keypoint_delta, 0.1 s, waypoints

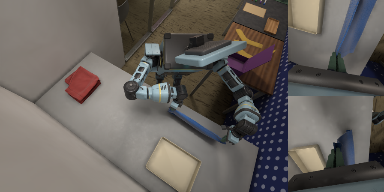R 250 916 331, -4 99 -16, 52 16 84, 4. L 578 915 108, -13 97 -22, 52 25 81, 3. Base. Camera 1907, 3 90 43, 100 -4 0

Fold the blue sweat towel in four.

R493515484500500502504500509 L493514486505502506500500498 B500500500
